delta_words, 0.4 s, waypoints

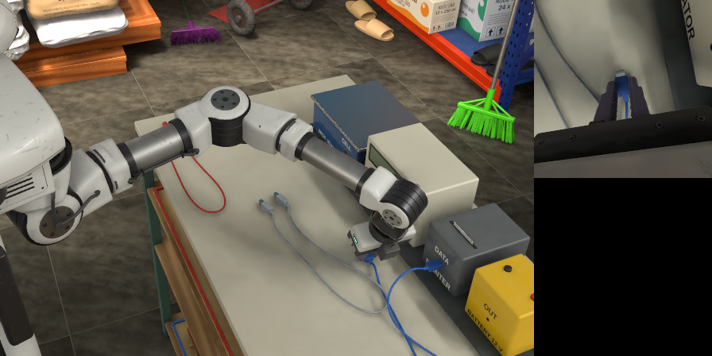R 201 982 982, -14 91 39, 94 -1 35, 17. Base. Camera 999, 0 63 78, 100 0 0

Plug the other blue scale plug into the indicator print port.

R left 2 up 30 away 4 tipaway 0 close 17 B500500500
